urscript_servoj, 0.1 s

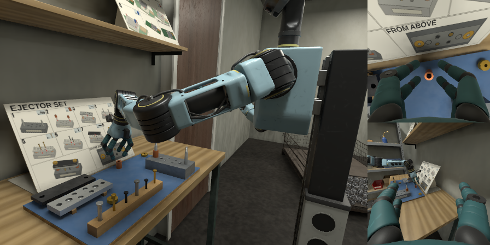R joints 11 30 33 100 -71 92 -147, 473 -320 1157, 46 89 -7, 89 -46 2, 112, tips 19 -66 131, 19 66 131, -19 66 131, -19 -66 131. L joints 59 37 -62 82 -122 79 -63, 598 206 931, 27 -5 -96, -19 -98 0, 33, tips 19 25 131, 19 -24 131, -19 -24 131, -19 24 131. Torso joints 755. Base. Camera 5 774 1226, 46 -87 -20, -88 -47 4
servoj([0.1921, 0.5235, 0.5686, 1.7506, -1.2463, 1.6010, -2.5623]) # right
rq_move(0) # right
set_thumb([0.019, -0.066, 0.131]) # right
set_index([0.019, 0.066, 0.131]) # right
set_middle([-0.019, 0.066, 0.131]) # right
set_ring([-0.019, -0.066, 0.131]) # right
servoj([1.0382, 0.6534, -1.0881, 1.4226, -2.1303, 1.3800, -1.0988]) # left
rq_move(180) # left
set_thumb([0.019, 0.025, 0.131]) # left
set_index([0.019, -0.024, 0.131]) # left
set_middle([-0.019, -0.024, 0.131]) # left
set_ring([-0.019, 0.024, 0.131]) # left
set_torso([0.755])
set_base([0.000, 0.000, 0.0000])

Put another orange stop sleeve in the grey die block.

servoj([1.0271, 0.6470, -1.0944, 1.4101, -2.1384, 1.3620, -1.1005]) # left
set_index([0.019, -0.025, 0.131]) # left
set_middle([-0.019, -0.025, 0.131]) # left
